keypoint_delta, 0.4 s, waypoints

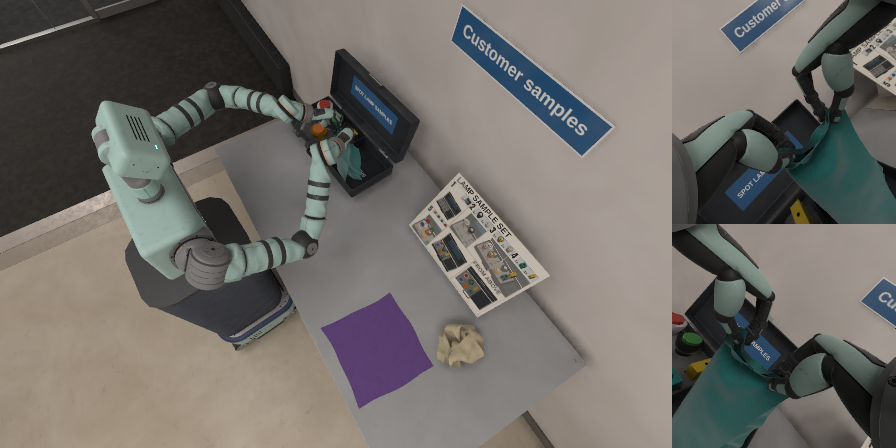R 27 920 768, 17 90 41, 61 -42 67, 0, tips 13 29 105, 18 42 105, 5 42 106. L -14 921 830, 44 90 1, -85 42 -32, 0, tips 13 -37 102, 17 -47 105, 4 -46 104. Base. Camera 1207, -1 90 44, 100 2 0

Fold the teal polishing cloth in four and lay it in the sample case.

R490514492502498504496502498t502520492i498488494m499493497 L490514493t502490496i499510496m500503499 B500500500
